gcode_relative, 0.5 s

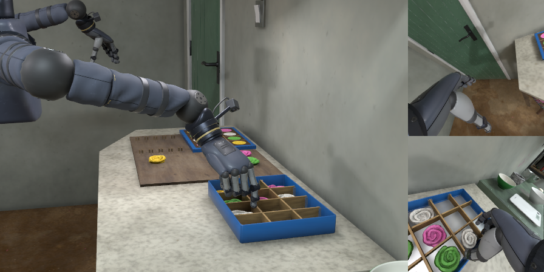R 531 -551 58, 18 7 -98, 36 -93 0, 43, tips 15 7 124, 15 85 125, 6 44 74, -10 40 66, -21 39 59. L 380 479 265, 0 0 -100, -88 -48 0, 96, tips 15 12 123, 21 -106 124, 4 -106 125, -13 -107 122, -28 -104 102. Base. Camera 148 -1454 436, 31 92 -24, 95 -32 0

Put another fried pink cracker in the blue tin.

T1 G91 G1 X21.5 Y96.7 Z21.5 A-0.9 B2.3 C2.6 S44.2
T1 M100 (thumb) 0.3 -1.7 -0.5
T1 M100 (index) 0.0 2.2 0.0
